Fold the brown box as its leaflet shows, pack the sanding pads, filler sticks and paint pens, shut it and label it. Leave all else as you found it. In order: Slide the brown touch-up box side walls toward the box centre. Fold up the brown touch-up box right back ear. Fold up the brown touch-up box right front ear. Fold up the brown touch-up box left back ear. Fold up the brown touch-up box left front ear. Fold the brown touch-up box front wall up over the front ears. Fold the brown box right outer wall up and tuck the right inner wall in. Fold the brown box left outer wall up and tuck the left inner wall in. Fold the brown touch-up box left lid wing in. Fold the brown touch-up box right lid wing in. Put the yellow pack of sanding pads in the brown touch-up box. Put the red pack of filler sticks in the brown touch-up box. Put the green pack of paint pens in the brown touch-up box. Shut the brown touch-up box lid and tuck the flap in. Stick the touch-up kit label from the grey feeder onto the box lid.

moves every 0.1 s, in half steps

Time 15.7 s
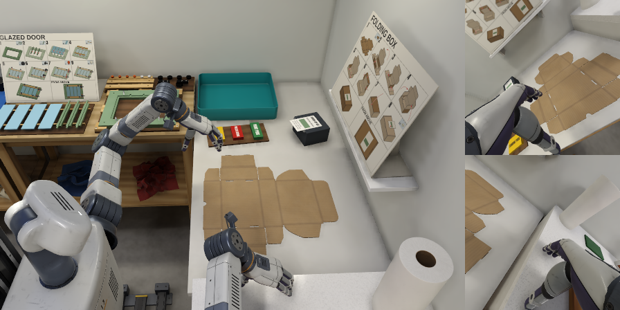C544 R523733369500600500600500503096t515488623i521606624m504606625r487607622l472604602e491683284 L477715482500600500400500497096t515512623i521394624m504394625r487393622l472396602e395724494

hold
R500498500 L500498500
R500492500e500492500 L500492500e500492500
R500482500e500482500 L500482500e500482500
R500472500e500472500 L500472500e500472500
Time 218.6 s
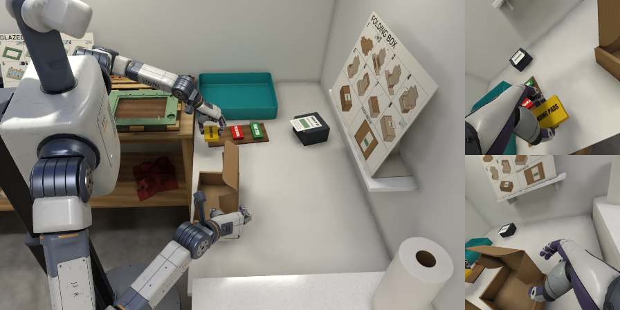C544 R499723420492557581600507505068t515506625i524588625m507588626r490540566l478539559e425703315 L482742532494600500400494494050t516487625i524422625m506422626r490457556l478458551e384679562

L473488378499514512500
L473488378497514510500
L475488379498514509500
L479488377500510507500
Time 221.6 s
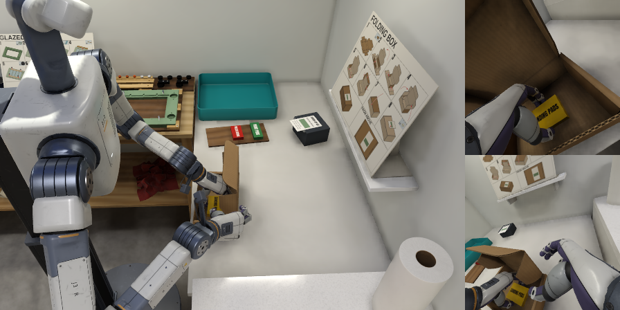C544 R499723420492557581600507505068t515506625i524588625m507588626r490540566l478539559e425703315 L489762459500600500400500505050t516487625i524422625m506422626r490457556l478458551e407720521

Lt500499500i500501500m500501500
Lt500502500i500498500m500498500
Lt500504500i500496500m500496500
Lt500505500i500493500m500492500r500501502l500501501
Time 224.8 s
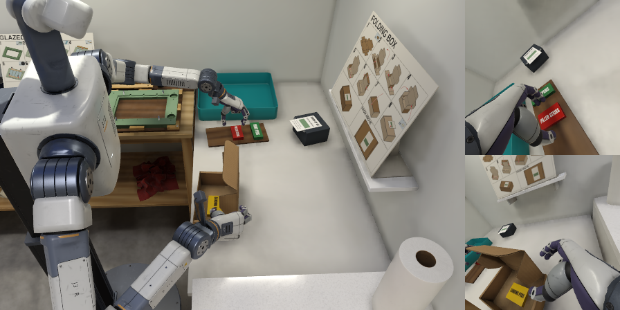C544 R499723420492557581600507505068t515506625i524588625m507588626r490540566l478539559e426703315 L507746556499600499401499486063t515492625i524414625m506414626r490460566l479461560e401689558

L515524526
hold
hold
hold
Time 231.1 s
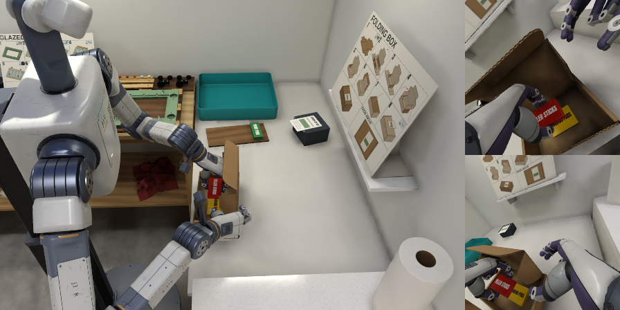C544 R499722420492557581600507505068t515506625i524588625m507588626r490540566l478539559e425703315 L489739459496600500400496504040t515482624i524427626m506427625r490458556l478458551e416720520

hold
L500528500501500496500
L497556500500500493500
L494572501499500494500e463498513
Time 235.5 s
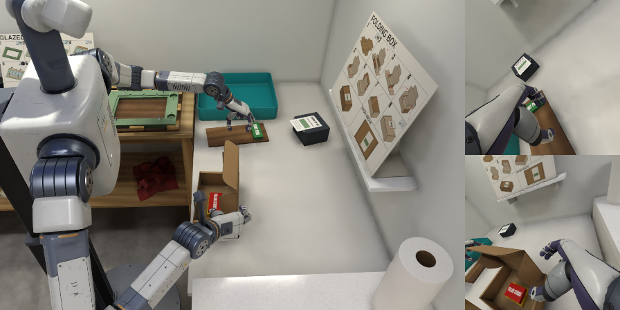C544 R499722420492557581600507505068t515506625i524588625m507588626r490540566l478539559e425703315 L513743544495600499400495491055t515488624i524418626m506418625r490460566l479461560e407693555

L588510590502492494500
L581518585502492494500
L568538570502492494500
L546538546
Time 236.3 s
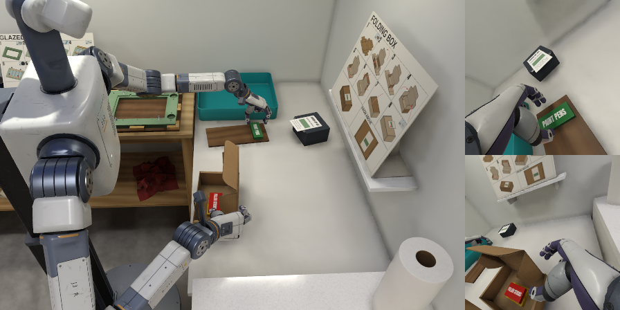C544 R499722420492557582600507505068t515506625i524588625m507588626r490540566l478539559e425703315 L530749562500600500401500485055t515488624i524418626m506418625r490460566l479461560e425696549

hold
L500518500
L498534499
L500540497
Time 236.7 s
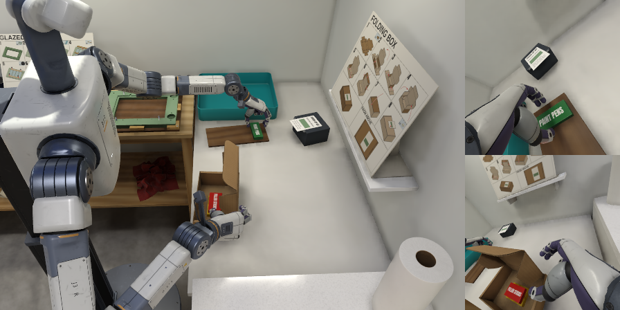C544 R499722420492557581600507505068t515506625i524588625m507588626r490540566l478539559e425703315 L530754561500600500401500485055t515488624i524418626m506418625r490460566l479461560e425697548

L500534500
L500532500
L500530500
L500518500
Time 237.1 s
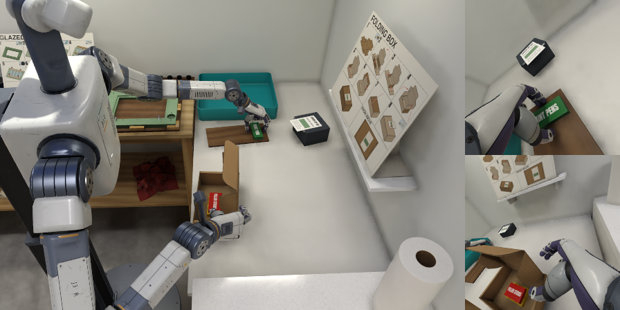C544 R499722420492557581600507505068t515506625i524588625m507588626r490540566l478539559e425703315 L530761561500600500401500485055t515488624i524418626m506418625r490460566l479461560e426699546

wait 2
L500500500
hold
Lt500488500i500512500m500512500
hold
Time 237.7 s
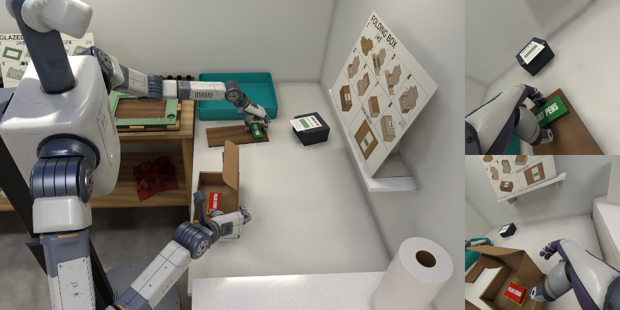C544 R499722420492557581600507505068t515506625i524588625m507588626r490540566l478539559e425703315 L530761562500600500401500485050t515486624i524420626m506420626r490460566l479461560e426699545

Lt500489500i500512500m500512500
Lt500499499i500502499m500501499l500500499
Lt501494499i499502499m500502499r500499498l500499498
Lt501489498i499503499m500503498r500500497l501500497
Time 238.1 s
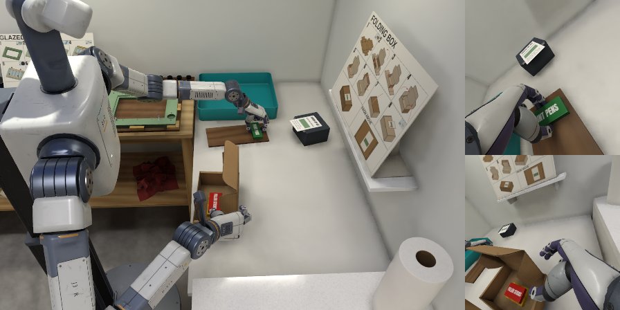C544 R499722420492557581600507505068t515506625i524588625m507588626r490540566l478539559e425703315 L530761561500600500401500485037t515480624i524428625m506428625r490460566l479461559e426699545

Li499504499r500500497l501500497
Lt501489498i500507499m500506499r500500497l501500497
Lr500500497
Lr500500497l500500498
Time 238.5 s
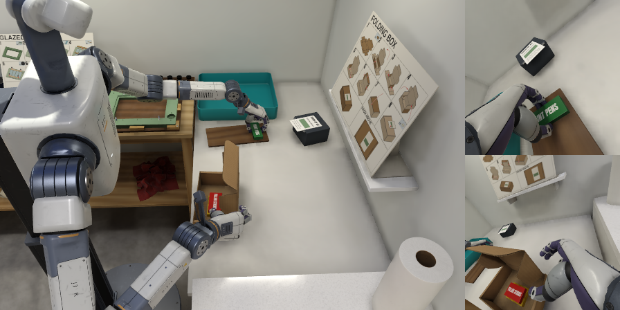C544 R499722420492557581600507505068t515506625i524588625m507588626r490540566l478539559e425703315 L530761561500600500401500485035t515479624i524428625m507428625r490460562l479461555e426699545

L500492500i499506499r500500497l500500498
L500478500
L497448498t500489498r500499497l500499498
L493412492
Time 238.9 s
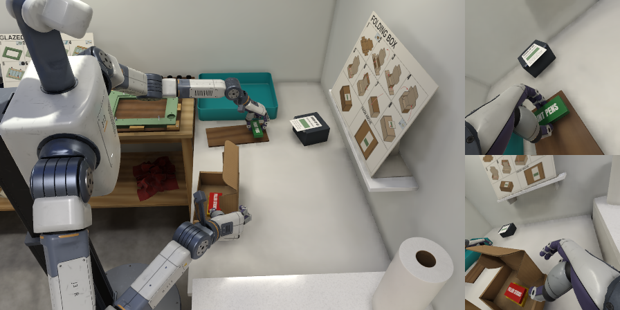C544 R499723420492557581600507505068t515506625i524588625m507588626r490540566l478539559e425703315 L530758561500600500401500485035t515479624i524429625m507428626r491460559l479461553e425698547

L471410469499502502500
L437446434498506506500r499499499l500499499
L412482407498510509500
L405492400500510507500
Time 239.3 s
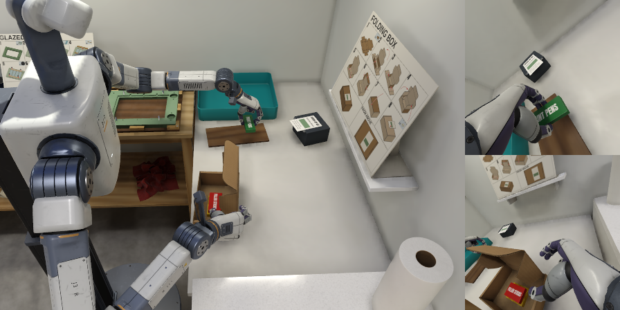C544 R499722420492557582600507505068t515506625i524588625m507588626r490540566l478539559e425703315 L519743550497600500401497489035t515479624i524429625m507428626r490459557l478459552e414695553

L403494396500510507500t501489498r500499499l500499499
L403494399498510509500
L405494400498510509500
L404492397498510509500
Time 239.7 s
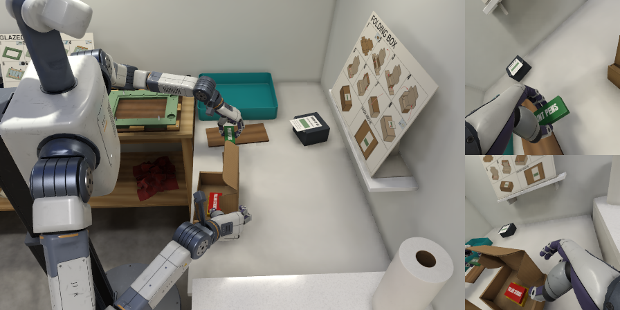C544 R499722420492557582600507505068t515506625i524588625m507588626r490540566l478539559e425703315 L501741531493600501400493495035t515479624i524429625m507428626r490458556l478458551e400692556

L404492397498510509500
L403492399498510509500
L418494392497510508500
L441494382497506508500
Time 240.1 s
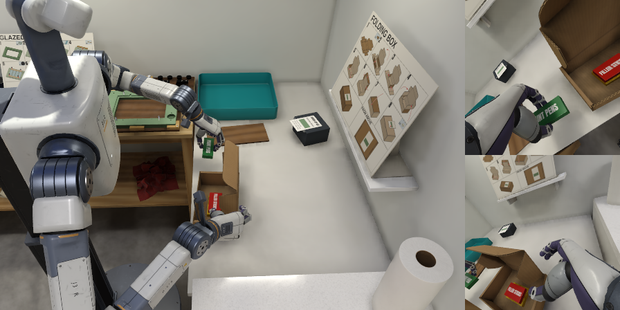C544 R499722420492557582600507505068t515506625i524588625m507588626r490540566l478539559e425703315 L479739507488599501401488503035t515479624i524429625m507428626r490458556l478458551e392693555

L468494372500504507500
L487492366501502506500
L503492365
L515494369498500499500
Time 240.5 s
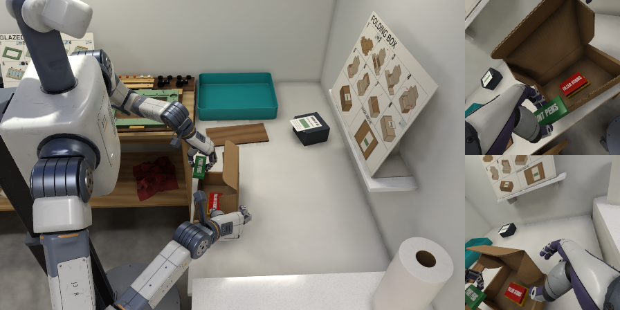C544 R499723420492557581600507505068t515506625i524588625m507588626r490540566l478539559e425703315 L475738480484599501401484504035t515479624i524429625m507428626r490458556l478458551e403711538

L541500384499500492500e572554406
L574508406499500482500e565534422
L575510436498500479500e548520446
L544508468
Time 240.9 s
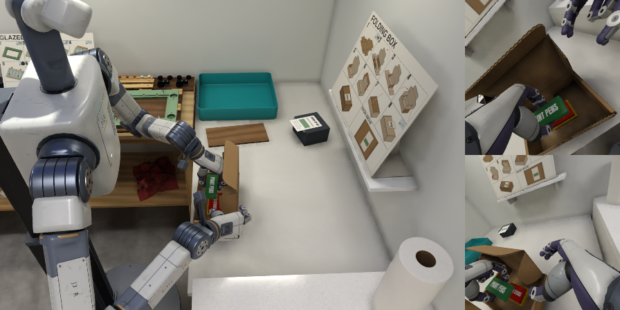C544 R499723420492557581600507505068t515506625i524588625m507588626r490540566l478539559e425703315 L487739459494600500400494504035t515479624i524429625m507428626r490458556l478458551e416719521

hold
hold
hold
hold
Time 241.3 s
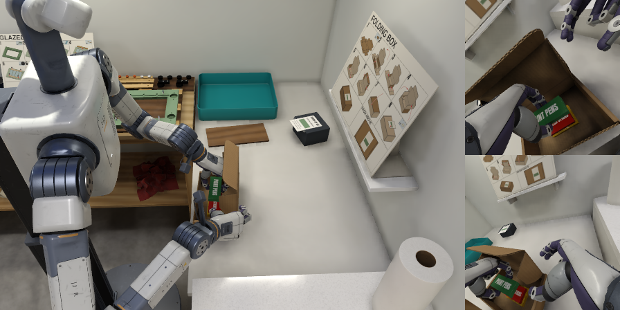C544 R499722420492557581600507505068t515506625i524588625m507588626r490540566l478539559e425703315 L489739459496600500400496504035t515479624i524429625m507428626r490458556l478458551e417720520

L500542500501500496500
L497578500500500493500
L493570502499502494500
L496536502
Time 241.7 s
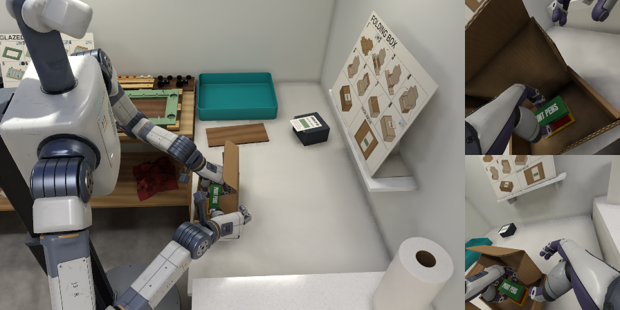C544 R499722420492557581600507505068t515506625i524588625m507588626r490540566l478539559e425703315 L488750459499600500400499505035t515479624i524429625m507428626r490458556l478458551e410720522

L500518500
L501516498
L500510500
hold
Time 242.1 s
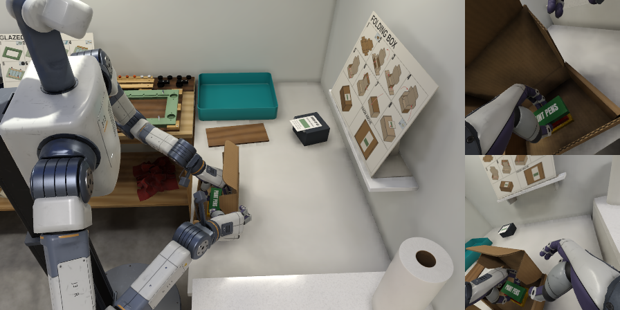C544 R499723420492557581600507505068t515506625i524588625m507588626r490540566l478539559e425703315 L488754459500600500400500505035t515479624i524429625m507428626r490458556l478458551e409720522

hold
hold
hold
Lt502489498m499506498r500499500
hold
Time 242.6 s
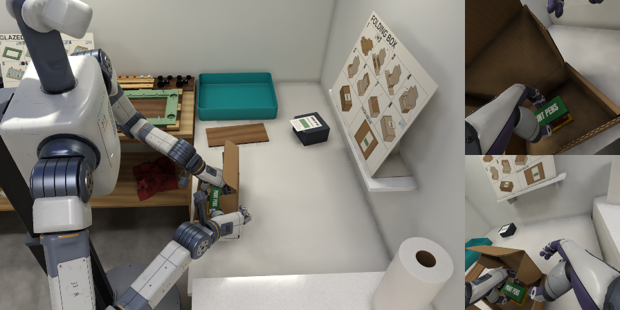C544 R499722420492557581600507505068t515506625i524588625m507588626r490540566l478539559e425703315 L488754459500600500400500505035t515479624i524429625m506429625r490458556l478458551e409720522

L501498498
hold
hold
hold
Lt500494499i500503500m500503499
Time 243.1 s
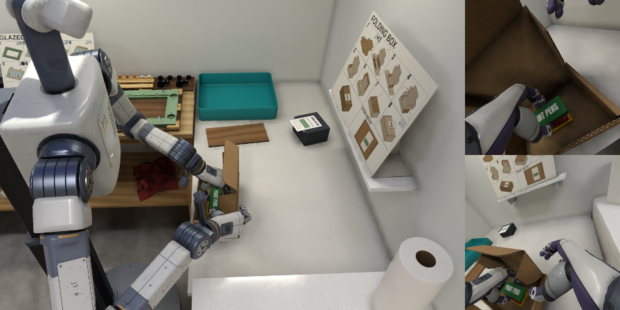C544 R499722420492557581600507505068t515506625i524588625m507588626r490540566l478539559e425703315 L489753459500600500400500505035t516479624i524429625m506429625r490457556l478458551e409720522

Lt499500500i500501500m500501500
Lt500502500i500498500m500498500
Lt500504500i500496500m500496500
Lt500506500i500493500m500492500r500501502l500501501
